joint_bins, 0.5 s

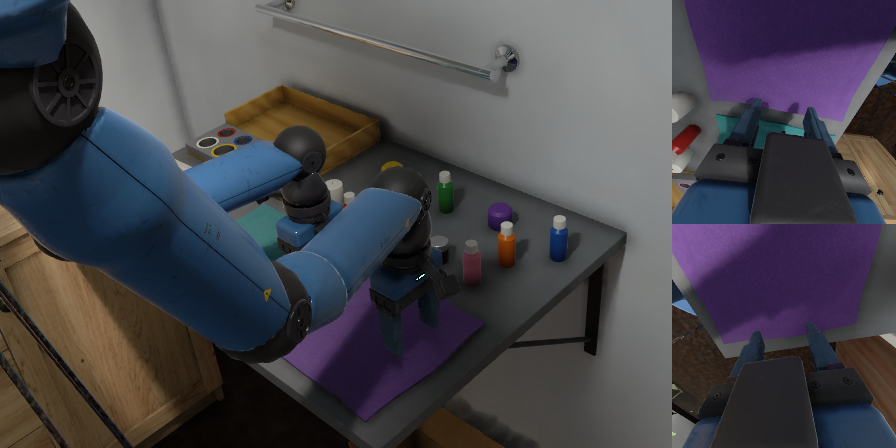R joints -30 23 61 0 -84 -71, 501 25 62, 0 0 -100, 98 19 0, 62. L joints -1 5 86 0 -91 -79, 464 211 61, 0 0 -100, -98 -19 0, 61. Torso joints 832. Base. Camera 28 -691 846, 39 73 -57, 84 -54 -12

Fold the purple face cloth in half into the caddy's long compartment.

128 129 123 128 133 128 167 128 129 123 128 132 129 165 128 128 128 128
